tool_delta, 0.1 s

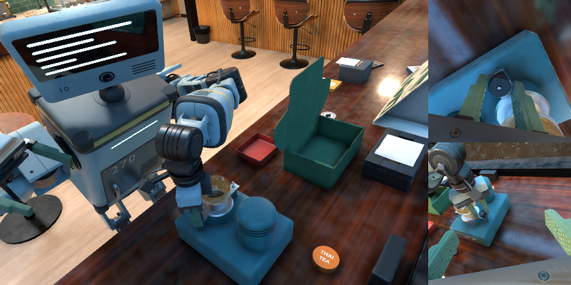R -347 328 365, 89 42 -15, -19 7 -98, 110. L -102 516 417, 0 100 0, -6 0 100, 31. Base. Camera 650, -7 60 80, 99 12 0

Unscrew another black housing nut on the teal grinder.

R500500500500500500500 L500500500500500482489 B500500500
